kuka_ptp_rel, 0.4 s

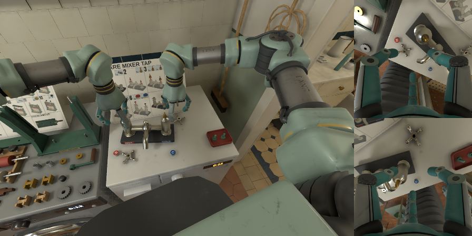R joints 96 37 -104 98 -115 95 6, 518 -191 1015, 0 1 -100, -90 -43 0, 71, tips 0 -43 146, 38 22 146, -38 21 146. L joints 98 14 -103 84 -110 95 3, 534 34 1039, 1 0 -100, 80 -60 0, 71, tips 0 44 146, 38 -22 147, -38 -22 147. Torso joints 451. Base. Head -22 49. Camera 99 -31 1484, 61 -25 -75, -38 -93 0

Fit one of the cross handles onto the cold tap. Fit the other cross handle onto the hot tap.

R: PTP_REL {A1 -5.63, A2 -0.59, A3 -3.74, A4 -10.73, A5 1.55, A6 -8.86, A7 -16.12}
R: GRIP(71.4)
L: PTP_REL {A1 -9.06, A2 3.81, A3 -0.32, A4 10.59, A5 -9.68, A6 -3.29, A7 25.96}
L: GRIP(71.9)
